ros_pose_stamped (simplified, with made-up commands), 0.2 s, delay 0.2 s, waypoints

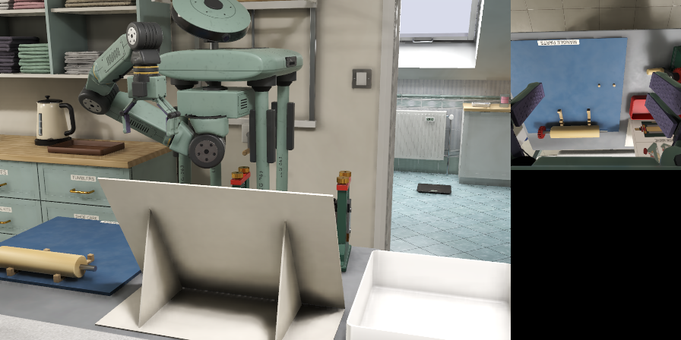R 542 -17 1128, 0 0 -100, 0 100 0, 120. Base. Camera 1814 731 1358, -92 -33 -22, -34 94 -1
pose: {position: {x: 0.5416, y: -0.0175, z: 1.1285}, orientation: {x: 0.000, y: 1.000, z: 0.000, w: 0.000}}
gripper: {position: 0.1199}
base: {forward: 0.0000, left: 0.0000, turn_left: 0.000}

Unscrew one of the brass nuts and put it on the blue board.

pose: {position: {x: 0.5588, y: 0.0531, z: 1.1186}, orientation: {x: 0.284, y: 0.959, z: -0.002, w: -0.001}}
base: {forward: 0.0000, left: 0.0005, turn_left: 0.000}
